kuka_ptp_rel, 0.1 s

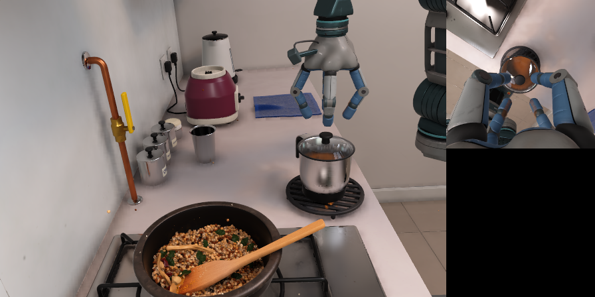R joints 41 -64 4 84 1 92 122, 499 18 214, 1 0 -100, -17 -98 -1, 60, tips 0 -39 158, 40 0 158, 0 41 158, -40 0 158. Torso joints 542. Camera 664 766 520, 8 -89 -45, -100 -4 -8

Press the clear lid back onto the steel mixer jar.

PTP_REL {A1 -0.71, A2 1.05, A3 0.00, A4 -2.38, A5 0.32, A6 2.34, A7 -0.66}
GRIP(54.7)
SET_middle({middle_x 0.0, middle_y -1.1, middle_z -0.7})
